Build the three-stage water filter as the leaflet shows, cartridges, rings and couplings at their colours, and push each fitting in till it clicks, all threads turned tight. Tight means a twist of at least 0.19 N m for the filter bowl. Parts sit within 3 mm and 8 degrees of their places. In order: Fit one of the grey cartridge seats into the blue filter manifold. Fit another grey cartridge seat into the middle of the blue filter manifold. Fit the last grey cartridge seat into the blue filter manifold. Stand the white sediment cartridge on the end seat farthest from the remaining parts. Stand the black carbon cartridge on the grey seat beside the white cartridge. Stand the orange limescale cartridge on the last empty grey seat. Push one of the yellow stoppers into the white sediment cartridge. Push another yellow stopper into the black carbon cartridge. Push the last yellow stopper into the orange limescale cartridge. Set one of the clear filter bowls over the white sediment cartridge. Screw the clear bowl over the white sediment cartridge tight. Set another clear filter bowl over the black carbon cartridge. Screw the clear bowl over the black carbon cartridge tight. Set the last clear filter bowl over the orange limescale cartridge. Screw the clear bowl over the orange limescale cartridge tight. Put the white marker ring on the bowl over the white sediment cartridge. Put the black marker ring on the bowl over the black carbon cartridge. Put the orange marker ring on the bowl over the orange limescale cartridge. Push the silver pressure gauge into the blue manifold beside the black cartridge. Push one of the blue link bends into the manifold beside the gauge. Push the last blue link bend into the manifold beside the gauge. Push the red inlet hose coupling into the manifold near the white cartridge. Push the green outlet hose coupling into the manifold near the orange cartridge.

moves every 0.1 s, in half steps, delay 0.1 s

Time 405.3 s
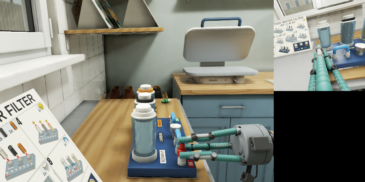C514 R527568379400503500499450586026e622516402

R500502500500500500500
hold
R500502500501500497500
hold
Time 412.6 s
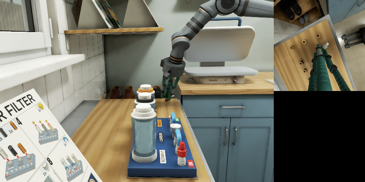C514 R538575527491594532596500526027e591472494

R551514384457486456500
R549508374450486468500
R542504373443484479500
R533500379436482488500
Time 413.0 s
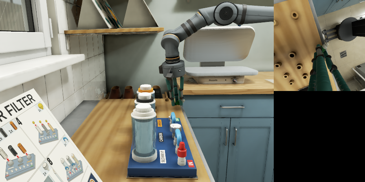C514 R549578502517599503591483539026e590482493

R521496389429482499500
R509490396425484508500
R498484409426486517500
R488480423430488527500
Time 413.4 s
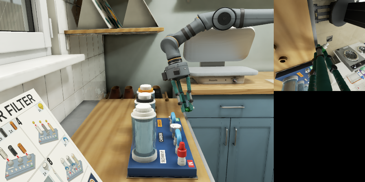C514 R553577482520591463585503552027e590485499

R476474437431492537500
R470472451435496542500
R464468461440502548500
R461464467445508552500
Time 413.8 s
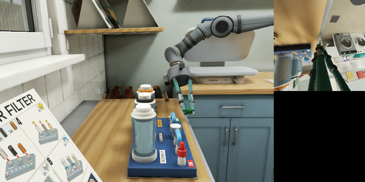C514 R548572467502562422573552544026e594496511

R455460473450514556500
R453460477457520559500
R451462481463526562500
R452466483469532561500
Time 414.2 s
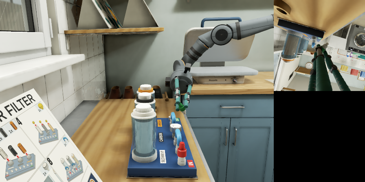C514 R540565462478532408551584517026e597501515

R460480489478528549500
R472498493485520533500
R485508498491512520500
R493514500
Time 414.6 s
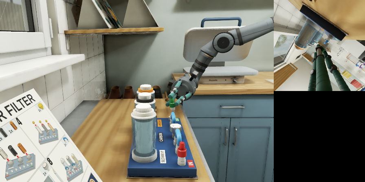C514 R532562459454503411518598494026e600513512

R498512501
R500508500
hold
hold
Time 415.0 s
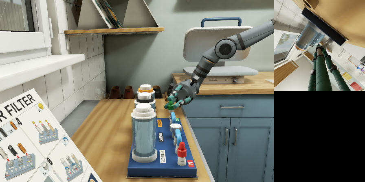C514 R531564459452501412516598493026e601516512

hold
R502502499501500502500
R503506498504500510500
R503508498505500511500
R502508499
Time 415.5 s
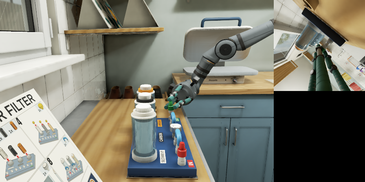C514 R532565459452501412512599495026e601518511

R500508500
R502508499
R500510500
R498510501
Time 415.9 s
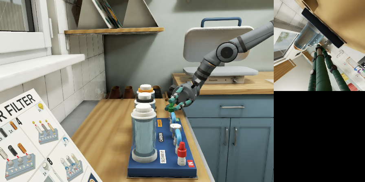C514 R532566458452500412510599495026e602520511

R498510501
R498510501
hold
hold
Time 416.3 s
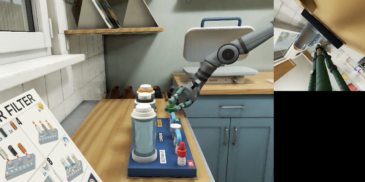C514 R532566458452500412510599494026e603522510

hold
R496506500
R496504500
R497502499
R499502498
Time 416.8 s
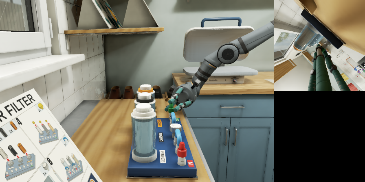C514 R532566458452501412511599495026e603522510

R502502499
R503502501
R502500503
R500502504
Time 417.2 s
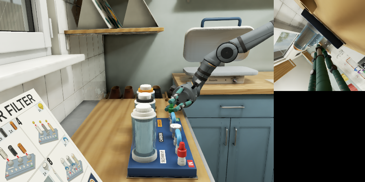C514 R532566458452501412510599495026e602520511

R496502505
R495502503
R494502499
R496502498
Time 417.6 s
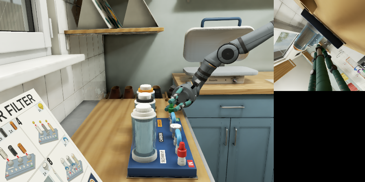C514 R532566458452501412511599495026e603521511

R500502496
R503500498
R503500501
R502500503
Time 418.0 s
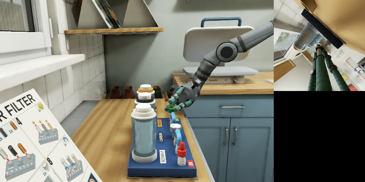C514 R532566458451501413510599495026e602519511

R499500506
hold
R499502503
R498502501
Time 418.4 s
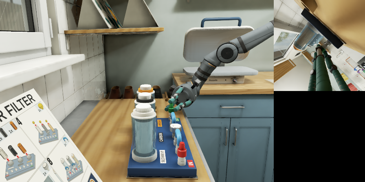C514 R532566458452500412510599495026e603520511

hold
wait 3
R498504501502500499500
R498506501
R498510501
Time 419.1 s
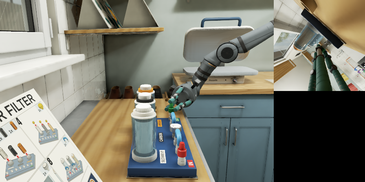C514 R532566458452501412511599495026e602520511

R500512500
R500512500
hold
hold
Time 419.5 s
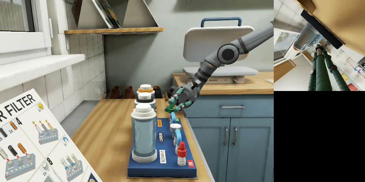C514 R532567458452500412511599495026e603522510

R498510501
R500514500
R500520500
R500522500
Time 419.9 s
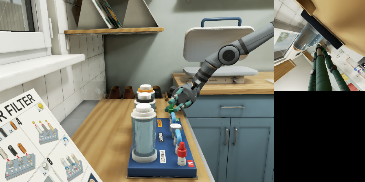C514 R532567458452500412510599494026e605524510

R499526498
R497530499
R499532498
hold
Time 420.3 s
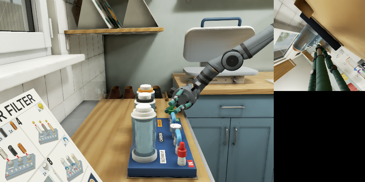C514 R532568458452499412510599494026e607529509

hold
hold
R497520499e493490504
R497516499
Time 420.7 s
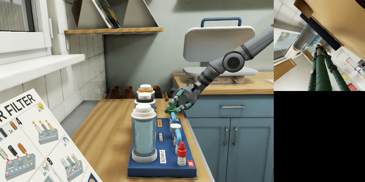C514 R532568458452499412510599493026e608530508

R496504500500500500500
R496506500502500499500
hold
hold
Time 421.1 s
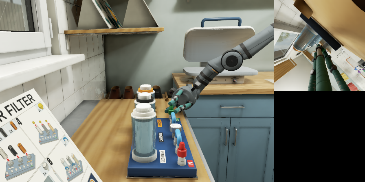C514 R532568458452499412510599493026e607529509

hold
hold
R499506498506502499500
R499506498506500499521
hold
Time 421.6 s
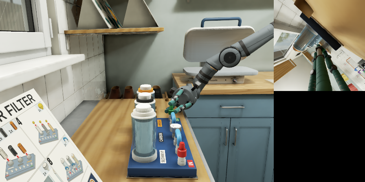C514 R532568458452501412511599495029e604524510

hold
hold
R500500500
hold
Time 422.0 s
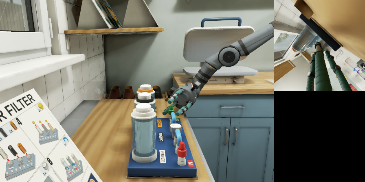C514 R532569458452502412511599496047e605524510

hold
hold
R515480524497500502500
R531458542494500501513
R539436544
